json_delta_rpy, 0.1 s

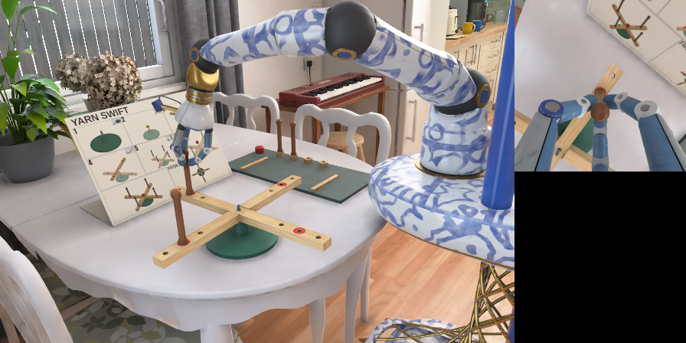R 572 350 165, 25 17 -95, 9 -98 -15, 8, tips 0 -12 145, 10 6 145, -9 6 144. Base. Camera -166 961 499, 60 -71 -37, -78 -63 -6

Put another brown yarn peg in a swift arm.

{"arm": {"grip": 0.04}}
